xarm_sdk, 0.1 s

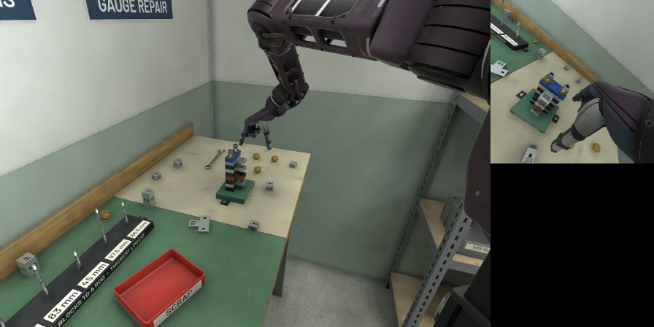R 174 -639 1001, 5 7 -100, 85 -52 0, 54, tips 12 -8 104, 13 81 106, 5 36 63, -9 34 56, -18 33 52. Base. Camera 380 105 1344, -21 -86 -47, -97 22 2
arm.set_servo_cartesian([174.0, -639.3, 1000.8, 179.9, -5.0, 58.4])
arm.set_gripper_position(569)
arm.move_thumb(12.4, -7.7, 104.0)
arm.move_index(12.5, 81.4, 106.1)
arm.move_middle(5.0, 36.4, 62.8)
arm.move_ring(-8.8, 33.6, 55.8)
arm.move_little(-18.4, 32.9, 51.6)
base.move(0.0, 0.0, 0.0)

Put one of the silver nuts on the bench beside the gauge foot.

arm.set_servo_cartesian([173.9, -639.3, 1007.7, 180.4, -4.7, 52.2])
arm.set_gripper_position(393)
arm.move_thumb(12.4, 6.1, 104.5)
arm.move_index(12.4, 73.4, 105.3)
arm.move_middle(5.0, 36.5, 62.4)
arm.move_ring(-8.9, 33.6, 55.7)
arm.move_little(-18.0, 33.0, 50.2)
base.move(0.1, 0.0, 0.0)
